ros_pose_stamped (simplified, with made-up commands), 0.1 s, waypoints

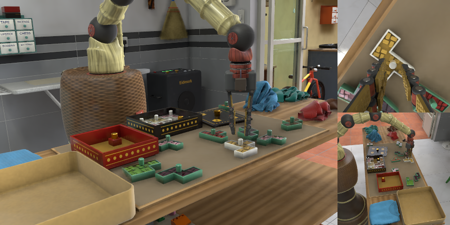R 739 -240 85, 0 1 -100, -96 -30 0, 27. Base. Camera 1042 -1245 398, -47 85 -24, 88 47 -4
pose: {position: {x: 0.7394, y: -0.2398, z: 0.0848}, orientation: {x: -0.805, y: 0.593, z: 0.003, w: 0.001}}
gripper: {position: 0.0268}
base: {forward: 0.0000, left: 0.0000, turn_left: 0.000}

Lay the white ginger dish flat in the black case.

pose: {position: {x: 0.7393, y: -0.2400, z: 0.0784}, orientation: {x: -0.802, y: 0.597, z: 0.002, w: 0.001}}
base: {forward: 0.0003, left: -0.0009, turn_left: 0.000}
